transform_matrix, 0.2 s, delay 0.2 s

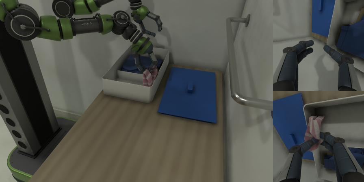R 563 128 120, 24 1 -97, -97 -2 -24, 0, tips 0 -7 143, 12 4 146, -12 6 146. L 533 358 220, 74 2 -67, -67 -2 -74, 27, tips 0 22 145, 12 -21 146, -12 -22 146. Base. Camera 785 -626 574, -28 76 -58, 94 34 -1
right matrix: 0.021 -0.970 0.242 0.563 -1.000 -0.019 0.007 0.128 -0.002 -0.242 -0.970 0.120; gripper: 0.000; thumb: 0.000 -0.007 0.143; index: 0.012 0.004 0.146; middle: -0.012 0.006 0.146
left matrix: 0.028 -0.671 0.741 0.533 -1.000 -0.021 0.018 0.358 0.004 -0.741 -0.672 0.220; gripper: 0.027; thumb: 0.000 0.022 0.145; index: 0.012 -0.021 0.146; middle: -0.012 -0.022 0.146
base: 0.000 0.000 0.000

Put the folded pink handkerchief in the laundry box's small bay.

right matrix: 0.020 -0.966 0.257 0.554 -1.000 -0.022 -0.003 0.128 0.008 -0.257 -0.966 0.110; thumb: 0.000 0.023 0.123; index: 0.012 -0.022 0.130; middle: -0.012 -0.020 0.131
left matrix: 0.028 -0.671 0.741 0.533 -1.000 -0.021 0.018 0.358 0.003 -0.741 -0.672 0.221; gripper: 0.026; index: 0.012 -0.021 0.147; middle: -0.012 -0.021 0.146
